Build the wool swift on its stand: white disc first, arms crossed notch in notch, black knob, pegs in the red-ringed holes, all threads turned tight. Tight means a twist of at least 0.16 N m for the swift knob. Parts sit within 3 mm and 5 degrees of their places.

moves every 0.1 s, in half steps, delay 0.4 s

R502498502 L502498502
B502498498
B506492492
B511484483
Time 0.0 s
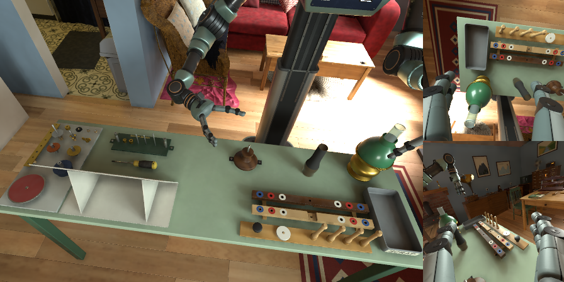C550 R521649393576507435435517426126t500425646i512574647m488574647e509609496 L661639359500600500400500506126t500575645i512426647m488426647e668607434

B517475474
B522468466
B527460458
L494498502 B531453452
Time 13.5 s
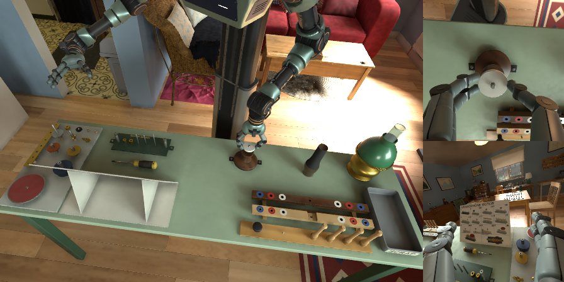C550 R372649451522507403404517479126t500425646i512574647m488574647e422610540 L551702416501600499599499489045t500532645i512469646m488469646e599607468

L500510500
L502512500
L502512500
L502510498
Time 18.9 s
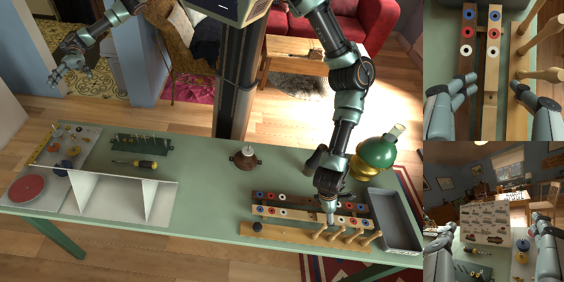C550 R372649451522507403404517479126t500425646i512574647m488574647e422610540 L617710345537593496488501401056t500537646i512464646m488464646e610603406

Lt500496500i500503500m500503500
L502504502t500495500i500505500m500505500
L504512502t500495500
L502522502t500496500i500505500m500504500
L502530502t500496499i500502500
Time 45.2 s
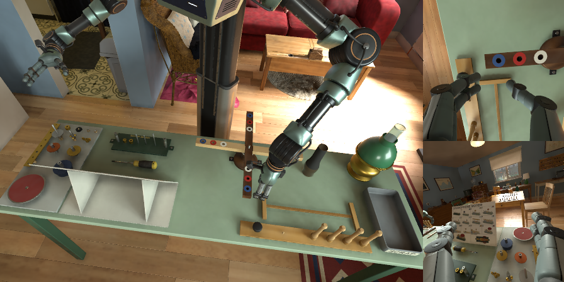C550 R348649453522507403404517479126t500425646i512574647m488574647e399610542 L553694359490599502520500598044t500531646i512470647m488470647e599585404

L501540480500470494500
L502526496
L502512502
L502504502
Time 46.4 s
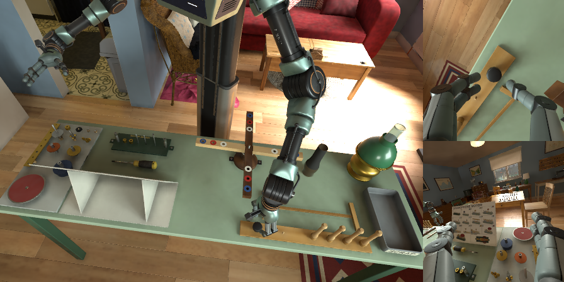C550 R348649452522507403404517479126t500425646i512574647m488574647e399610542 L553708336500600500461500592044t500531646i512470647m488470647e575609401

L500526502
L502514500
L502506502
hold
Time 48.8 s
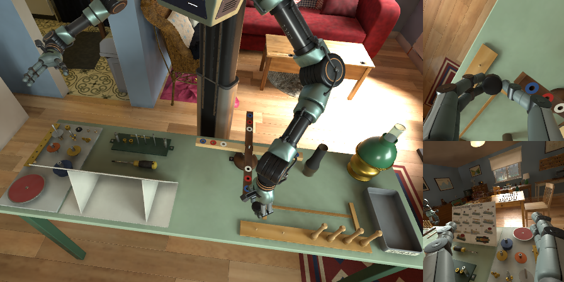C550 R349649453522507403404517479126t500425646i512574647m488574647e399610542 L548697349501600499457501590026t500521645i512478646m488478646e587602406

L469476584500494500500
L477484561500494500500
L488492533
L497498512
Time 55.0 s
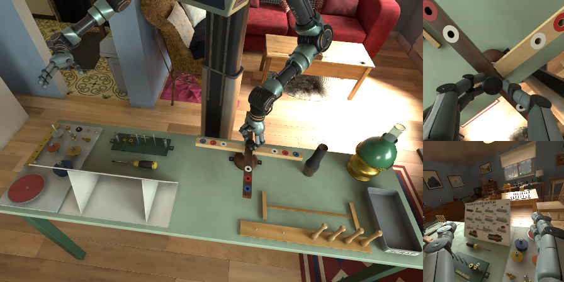C550 R363649453533507406407517468126t500425646i512574647m488574647e403610547 L550696416500600500438500578026t500522645i512478646m488478646e602608469

L504500500500614500500
L502500500500614500500
L502500500500612500500
L502500500500614500500
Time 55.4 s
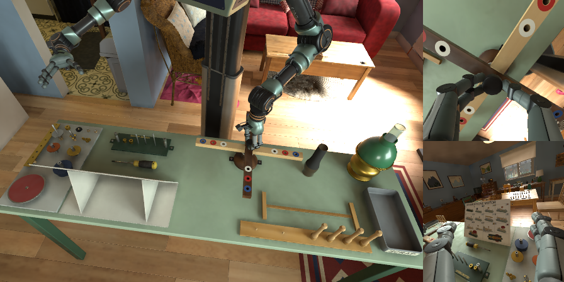C550 R363649453533507406407517468126t500425646i512574647m488574647e403610547 L551696416500600500472500596026t500522645i512478646m488478646e601608470

L502500500500612498500
L502500500500614498500
L502500498502614498500
L502500498502616500500
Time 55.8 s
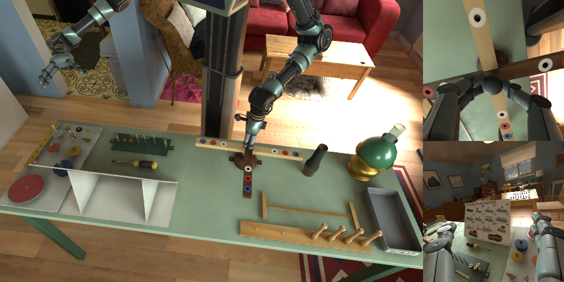C550 R363649453533507406407517468126t500425646i512574647m488574647e403610547 L551696416500600500550500587026t500522645i512478646m488478646e602608470

L500500500500612500500
L500500500500614500500
L500500500500614500500
L500500500500614500500
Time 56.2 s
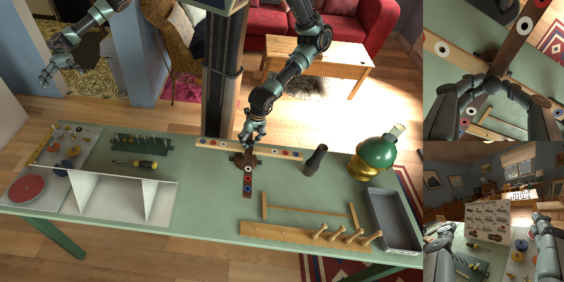C550 R363649453533507406407517468126t500425646i512574647m488574647e403610547 L551696416501600500597499525026t500522645i512478646m488478646e601608469

L500500500500614500500
L500500500500612500500
L500500500500616500500
L498500502500614500500
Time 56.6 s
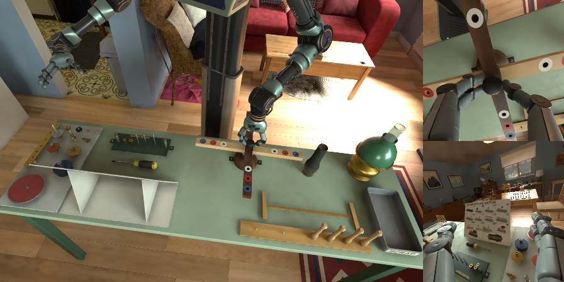C550 R363649453533507406407517468126t500425646i512574647m488574647e403610547 L551696416500600500585499448026t500522645i512478646m488479646e602608469

L498500502500614500500
L500500502500614500500
L500500502500606500500
L500500502500570500500
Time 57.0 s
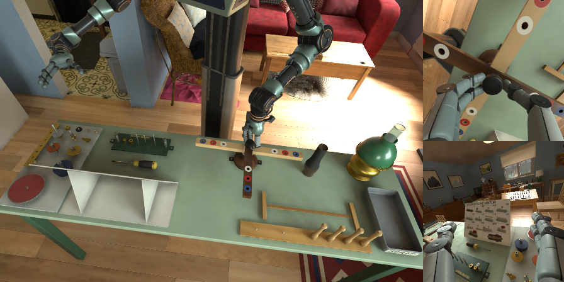C550 R363649453533507406407517468126t500425646i512574647m488574647e403610547 L551696415500600500523500403026t500522645i512478646m488478646e602608469

hold
hold
hold
Lt500490496i500507498m500507498
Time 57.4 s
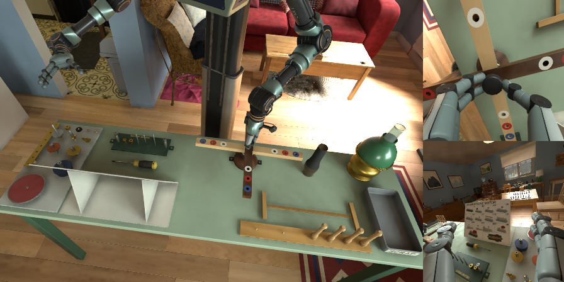C550 R363649453533507406407517468126t500425646i512574647m488574647e403610547 L551696415500600500450500414026t500522645i512478646m488479646e601608469

L500500502500490500500t500501500i500501500m500501500
L502500502498452500500t500501500i500499500m500499500
L502500500498410500500t500502500i500497500m500497500
L502500500500388502500
L502500500500382502500
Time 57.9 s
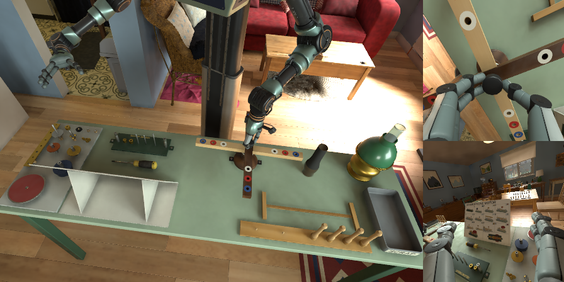C550 R363649453533507406407517468126t500425646i512574647m488574647e403610547 L551696415500600500445500416027t500522645i512478646m488478646e601608469

L504500500500382500500m500500499
L504500502500380500500m500501500
L504498502500380500500
L502498502500382500500
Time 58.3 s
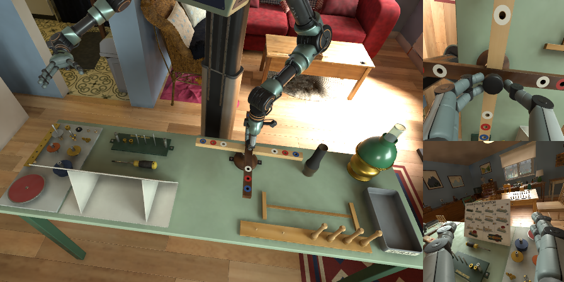C550 R363649453533507406407517468126t500425646i512574647m488574647e403610547 L550696416500600499504499400032t500525645i512476646m488476646e601608470

L502498502500380500500
L502500502500384500500
L502500502500380500500
L502500502500380500500
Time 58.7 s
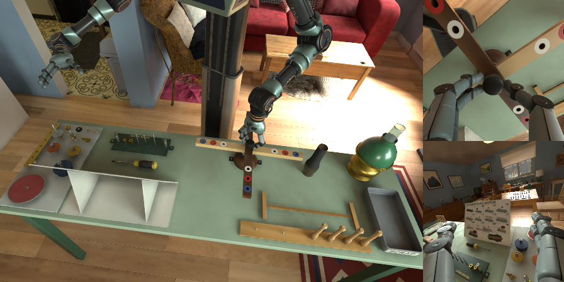C550 R363649453533507406407517468126t500425646i512574647m488574647e403610547 L551696416501600500577499437033t500525645i512475646m488476646e601608470

L500500502498382500500
L500498502498380500500
L500498502500382500500
L502498500500384502500
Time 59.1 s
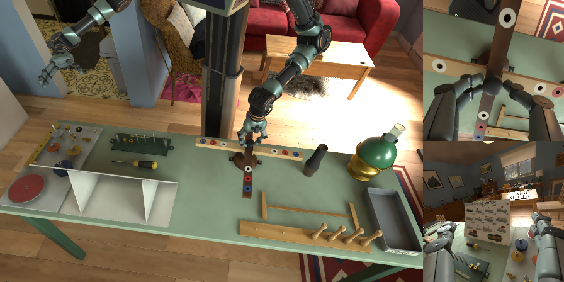C550 R363649453533507406407517468126t500425646i512574647m488574647e403610547 L551696416501600500599499514032t500525645i512475646m488476646e601608470

L502500500500382500500
L500500502500382500500
L500500502500382500500
L500500500498380500500
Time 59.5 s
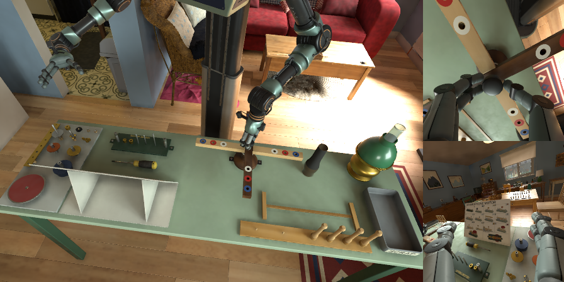C550 R363649453533507406407517468126t500425646i512574647m488574647e403610547 L551696416501600501555499583033t500525645i512475646m488476646e601608470

L500500500498382500500
L500498500498382500500
L500498500500384502500
L500498500500384502500
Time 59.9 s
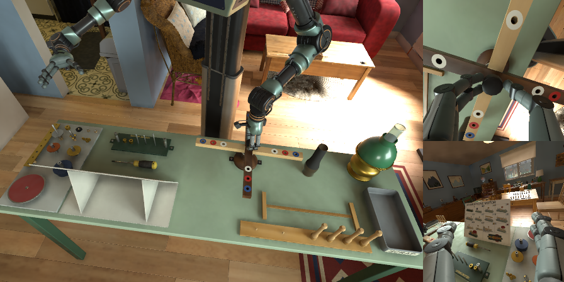C550 R363649453533507406407517468126t500425646i512574647m488574647e403610547 L551696416500600501475499597033t500525645i512475646m488476646e601608470

L502500500500380500500
L502500500500380500500
L500500500500382500500
L500498500500388500500t500501500m500499500
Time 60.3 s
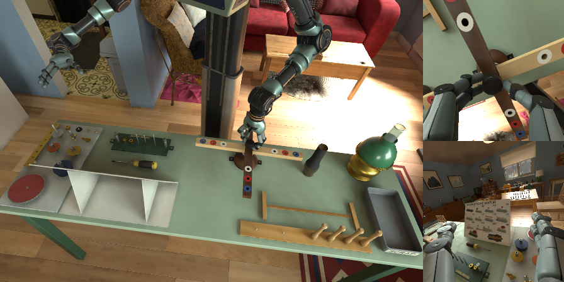C550 R363649453533507406407517468126t500425646i512574647m488574647e403610547 L550696416500600500412500548033t500525645i512475646m488476646e601608470

L502498500500428500500
hold
L502500500
Lt500501500i500499500
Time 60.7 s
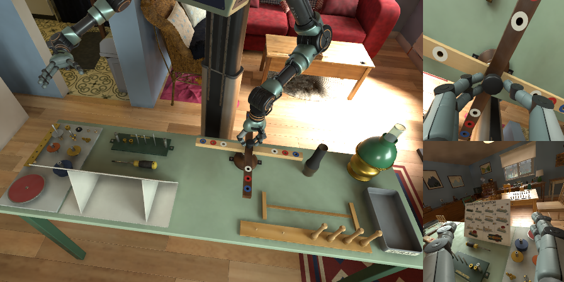C550 R363649453533507406407517468126t500425646i512574647m488574647e403610547 L550696416500600500406500466033t500525645i512475646m488476646e601608470

Lt500497501i500503501m500503501
Lt500496501i500504501m500504501
L502498500500502500500t500495500m500504500
L502498500500504500500t500496498i500503499m500503499
L502500500500512500500t500487495i500510497m500509497
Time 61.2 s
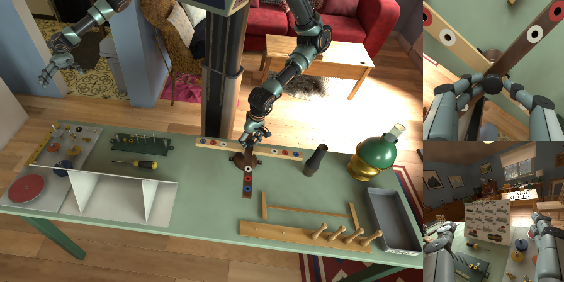C550 R363649453533507406407517468126t500425646i512574647m488574647e403610547 L550696416500600500415500447034t500526645i512475646m488475646e601608470

L500500500500548500500t500481492i500515495m500514495
L500500502500590500500t500482493i500513495
L502498502500612500500t500482493i500515495m500514495
L502498502500618500500m500514496
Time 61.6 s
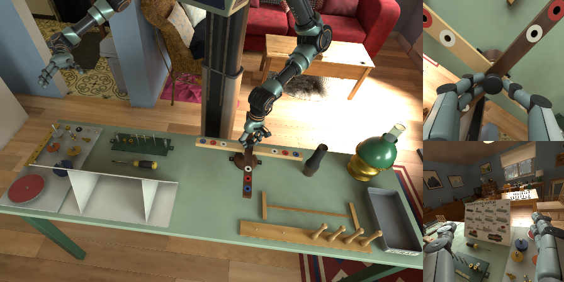C550 R363649453533507406407517468126t500425646i512574647m488574647e403610547 L550696416500600500414500449029t500524646i512477647m488478647e601608469

L502498502500618500500t500482493
L502498502500618502500
L502498500500618502500
L502498500500620500500
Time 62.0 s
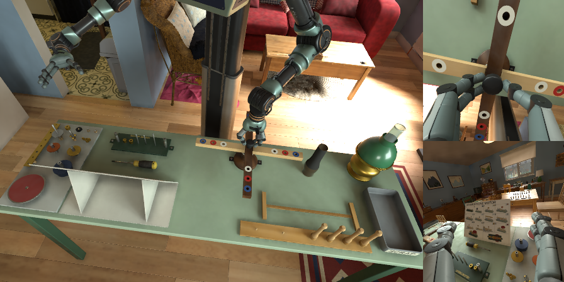C550 R363649453533507406407517468126t500425646i512574647m488574647e403610547 L550696416500600500400500508027t500522645i512478646m488479646e601608470

L502498500500620500500
L502498500500618500500
L502498500500620500500
L502498500500620500500
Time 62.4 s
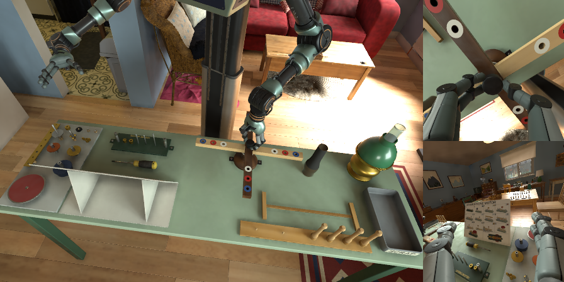C550 R363649453533507406407517468126t500425646i512574647m488574647e403610547 L551696416500600500439500579027t500522645i512478646m488479646e601608470

L502498500502620500500
L502498500502616500500t500483494i500514496m500513496
L500498500500620500500
L500498500500620500500
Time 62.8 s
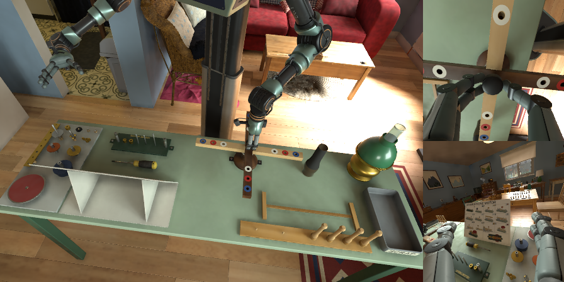C550 R363649453533507406407517468126t500425646i512574647m488574647e403610547 L551696416500600500518500598026t500522645i512478646m488479646e601608470

L500498500500620500500
L502500500500618498500t500483494i500513496m500512496
L500500500500620498500t500484494
L500498500500618500500
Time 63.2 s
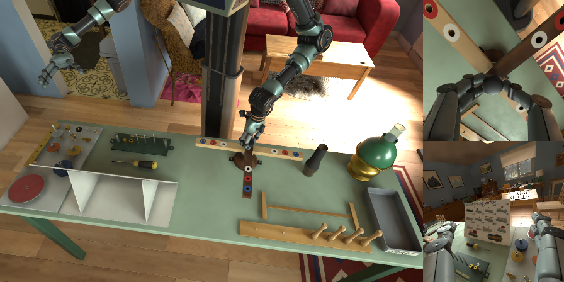C550 R363649452533507406407517468126t500425646i512574647m488574647e403610547 L551696416500600500585500553027t500522645i512478646m488479646e601608469

L500498500502618500500i500512496m500511496
L500500500500618500500
L500500500500618500500
L500498500500618500500
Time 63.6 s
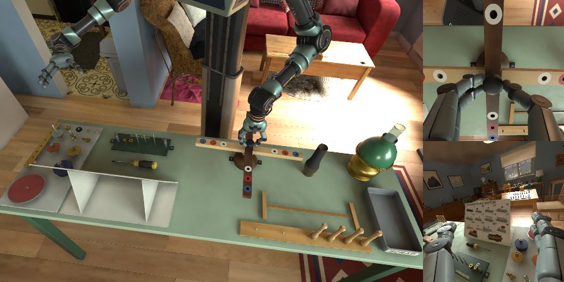C550 R363649453533507406407517468126t500425646i512574647m488574647e403610547 L551696416501600500596499473027t500523645i512478646m488479646e601608470

L500498500500618500500
L500500502500620500500
L500500502500618500500
L500498502500612500500
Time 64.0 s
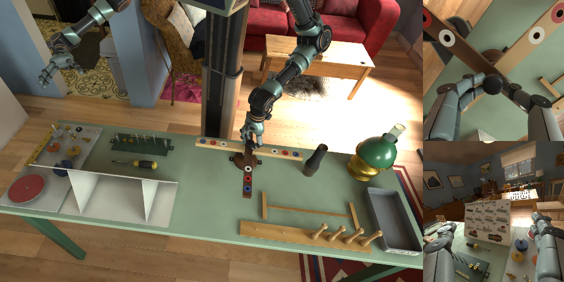C550 R363649453533507406407517468126t500425646i512574647m488574647e403610547 L551696415500600500545500411027t500522645i512478646m488479646e601608469

L500498500500572500500t500483494i500513495m500512496
L502498500500530500500
hold
hold
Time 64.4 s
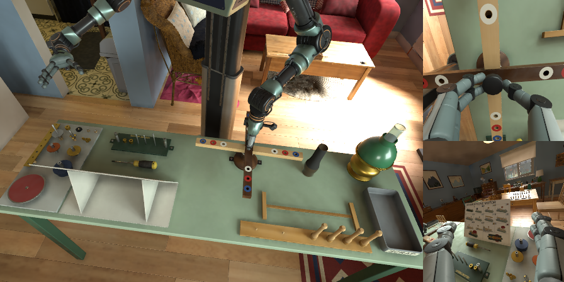C550 R363649453533507406407517468126t500425646i512574647m488574647e403610547 L550696416500600500465500406027t500522645i512478646m488479646e601608470

hold
hold
hold
hold
L504496500
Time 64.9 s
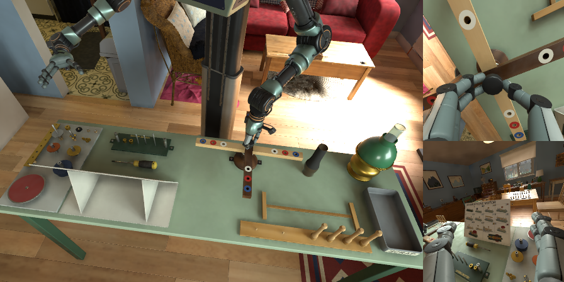C550 R363649453533507406407517468126t500425646i512574647m488574647e403610547 L550696416500600500445500417027t500522645i512478646m488479646e601608469

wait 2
L502498500498498500500t500487496i500511497m500510497
L504498500498490500500t500495499i500504499m500503499
L504496500500452500500t500501500i500499500m500499500
L504498500500410500500t500502500i500498500m500498500
L504498500500386500500t500502500i500497500m500497500
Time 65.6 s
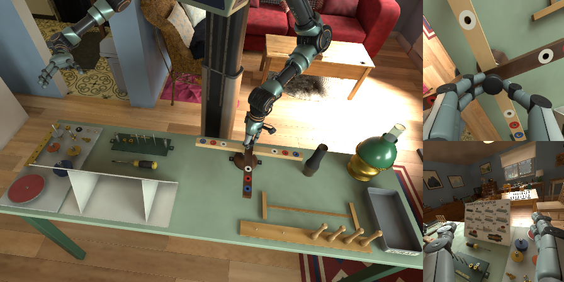C550 R363649453533507406407517468126t500425646i512574647m488574647e403610547 L550696416500600500445500417027t500522645i512478646m488479646e601608469

L504500500500382500500
L504500500500382500500i500499500
L502500502500380500500
L502498502500382500500
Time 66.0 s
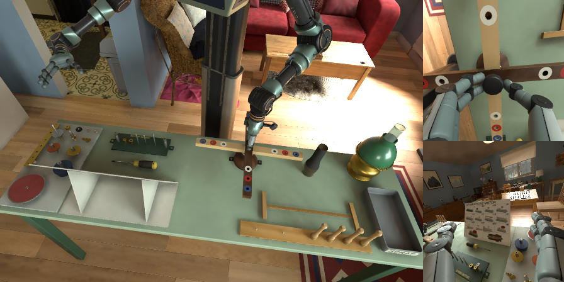C550 R363649453533507406407517468126t500425646i512574647m488574647e403610547 L551696415500600499484499401031t500525645i512476646m488476646e601608469

L502498502500380500500
L502500500498380500500t500501500
L502500502498382500500i500499500m500499500
L502500502500384502500t500501500
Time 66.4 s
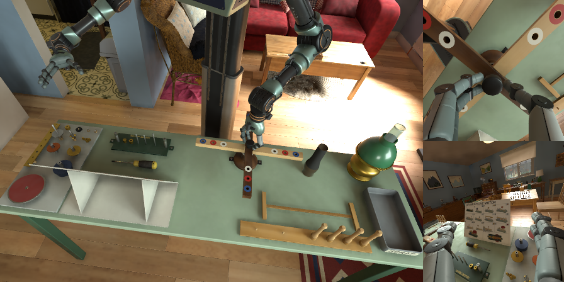C550 R363649453533507406407517468126t500425646i512574647m488574647e403610547 L551696416501600500562499421033t500525646i512475646m488475646e601608469

L502498502500380502500t500501500
L502498502500382500500
L500498502500382500500
L500500502500380500500
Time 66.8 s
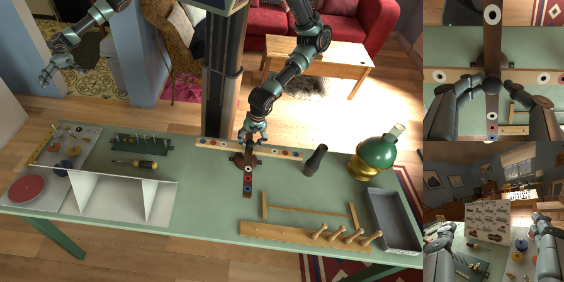C550 R363649453533507406407517468126t500425646i512574647m488574647e403610547 L551696416501600500600499494034t500526646i512475646m488475646e601608470

L500500502498384500500
L500500502498382500500
L500498502500382500500
L500498500500380502500
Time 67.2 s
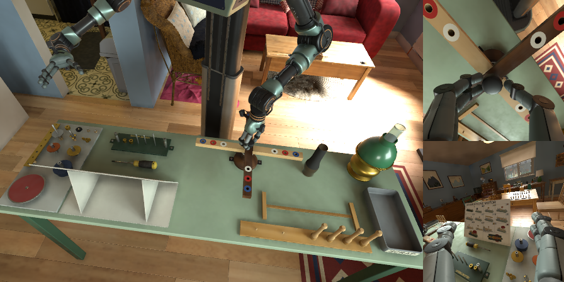C550 R363649453533507406407517468126t500425646i512574647m488574647e403610547 L551696416501600500572499570036t500527646i512474646m488474646e601608469

L500500500500378502500
L500500500500382500500
L502500500500382500500
L500498500500380500500
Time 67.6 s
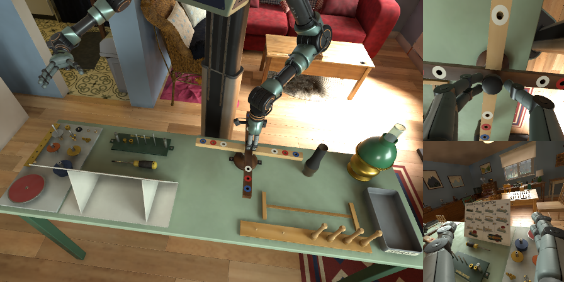C550 R363649453533507406407517468126t500425646i512574647m488574647e403610547 L551696416501600501496499600036t500527646i512474646m488474646e601608470

L500498500500382500500
L500498500500380500500
L502500500498382500500
L502500500498382500500
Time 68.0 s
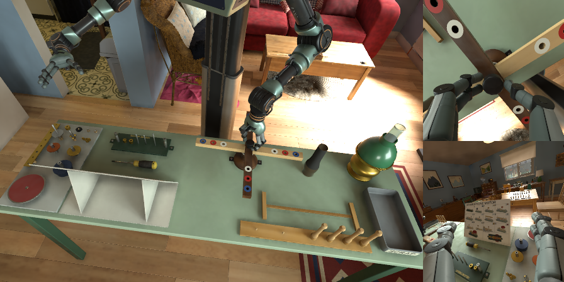C550 R363649453533507406407517468126t500425646i512574647m488574647e403610547 L551696416500600500424500565036t500527646i512474646m488474646e601608469

L502500500500390500500
L502498500500428500500
hold
L502500500500494500500
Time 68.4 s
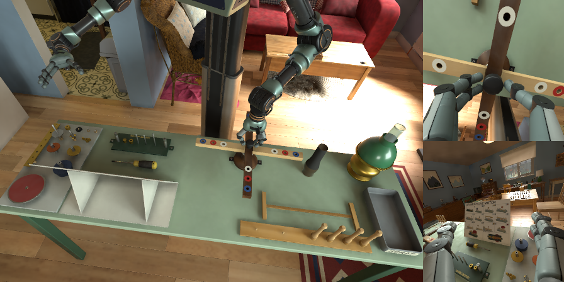C550 R363649453533507406407517468126t500425646i512574647m488574647e403610547 L551696416500600500401500486036t500527646i512474646m488474646e601608469

L502500500
hold
Lt500496500i500504500m500504500
L500498500500502500500t500495500i500505500m500505500
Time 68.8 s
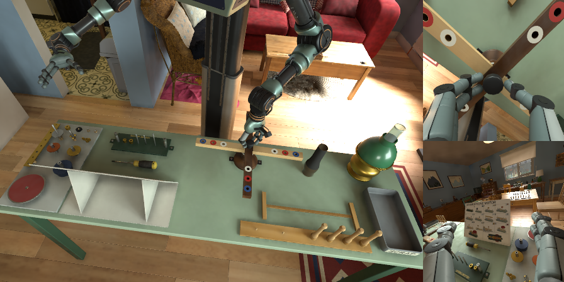C550 R363649453533507406407517468126t500425646i512574647m488574647e403610547 L551696416500600499415500447036t500527646i512474646m488474646e601608470

L502500500500504500500t500495500
L502500502t500497499i500501500m500501500
L502500502500510500500t500489496i500507498m500507498
L502500502500548500500t500481492i500513495m500513495
L502500502500590500500t500481492i500514495m500514495
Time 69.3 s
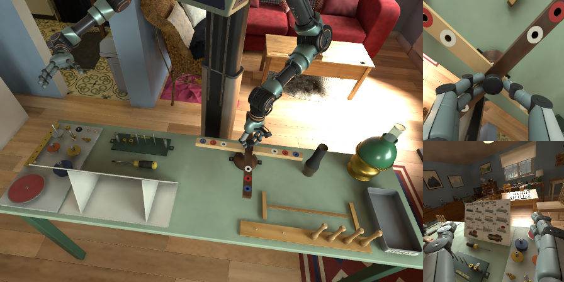C550 R363649453533507406407517468126t500425646i512574647m488574647e403610547 L550696416500600500415500447030t500524646i512477647m488477647e601608469

L502498502500614500500t500480492i500515495m500514495
L502498502500618500500t500480492i500515495m500515495
L504498502500618500500t500479492i500516495
L504498502500620500500
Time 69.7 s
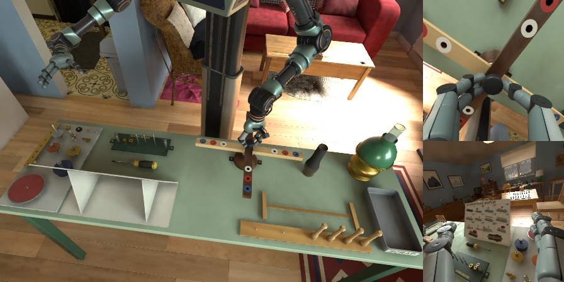C550 R363649452533507406407517468126t500425646i512574647m488574647e403610547 L550696416500600500405500467027t500522645i512478646m488479646e601608470

L504498502500618500500
L504498502500618500500
L504498502502620500500
L504498502502618500500t500480492i500515495
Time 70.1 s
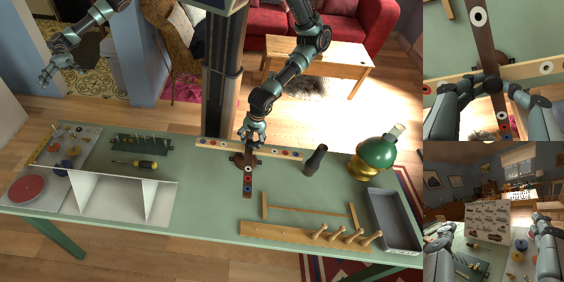C550 R363649453533507406407517468126t500425646i512574647m488574647e403610547 L550696416500600500412500548026t500522645i512479646m488479646e601608470

L504498500500618500500
L504498500500620500500t500481493m500514496
L504498500500618500500
L504500500500620500500
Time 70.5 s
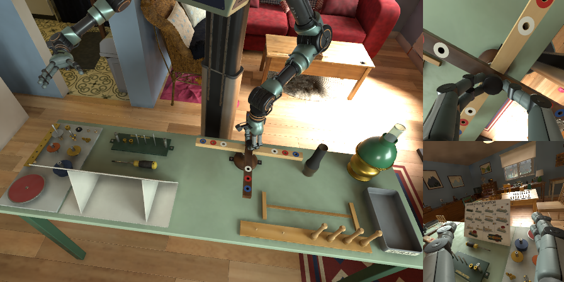C550 R363649453533507406407517468126t500425646i512574647m488574647e403610547 L551696416500600500476500597026t500522645i512479646m488479646e601608470

L504500500500620500500
L504498500500620500500t500482494i500514496m500513496
L504498498500618498500t500483494
L502500498500620498500i500513496
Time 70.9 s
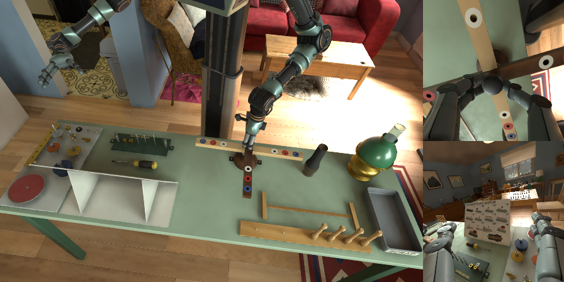C550 R363649453533507406407517468126t500425646i512574647m488574647e403610547 L551696416500600500555500583026t500522645i512479646m488479646e601608470

L502500500500618500500t500484494m500513496
L502500500502620500500t500485494i500513496m500512496
L502500500500618500500i500512496
L500500500500618498500t500486495m500511496
